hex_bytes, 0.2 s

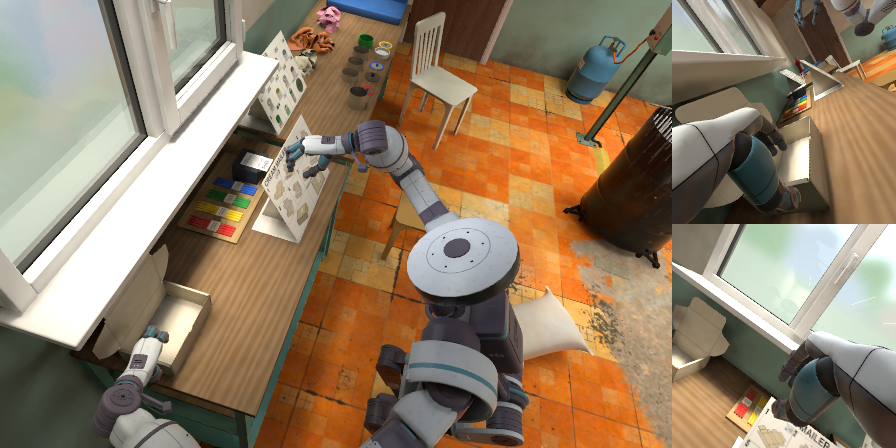R 12 933 973, -42 91 4, -90 -42 9, 31, tips 22 32 153, 30 84 155, 6 84 155. L -332 1209 471, -1 93 38, 4 38 -93, 67, tips 21 -14 153, 30 -102 155, 5 -102 155. Base. Camera 1328, 10 77 63, 99 -13 0

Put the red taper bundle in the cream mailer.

800800800800800800BD7800800800800800800800800800A387E07E275F77A6C56E5800800800800800800800800800800800800
